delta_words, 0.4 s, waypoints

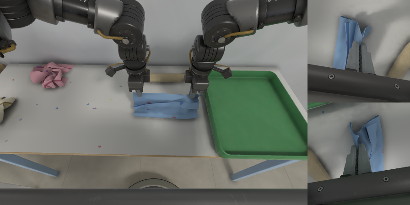R 154 467 369, 0 100 0, -2 0 -100, 2. L -58 466 374, 0 100 1, 3 -1 100, 2. Base. Head 0 55. Camera 567, 0 82 57, 100 0 0

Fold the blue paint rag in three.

R right 1 up 57 away 11 tipaway 0 open 1 L left 1 up 58 away 11 tipaway 0 open 1 B500500500 E500500
